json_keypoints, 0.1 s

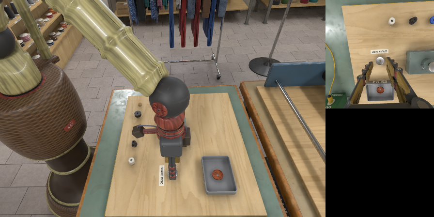R 729 -57 71, 0 0 -100, -42 91 0, 44. Camera 864 -331 623, -34 62 -71, 90 43 -6
{"arm": {"points": [729.3, -57.0, 190.9, 742.4, -85.8, 70.9, 715.9, -27.8, 71.0]}}

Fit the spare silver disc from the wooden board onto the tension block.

{"arm": {"points": [729.3, -57.4, 188.7, 742.3, -86.2, 68.6, 715.7, -28.3, 68.7]}}
